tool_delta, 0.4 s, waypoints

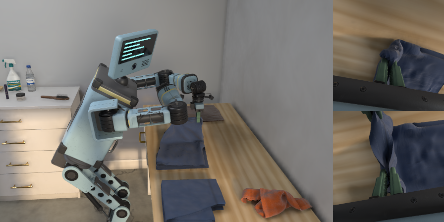R 74 805 1795, 40 92 2, 10 -2 -99, 8. L 201 806 1810, 4 100 1, 11 0 -99, 6. Base. Camera 1772, 1 38 92, 100 -1 0

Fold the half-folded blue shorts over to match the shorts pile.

R499500500500500500498 L500500500500500500498 B499442500
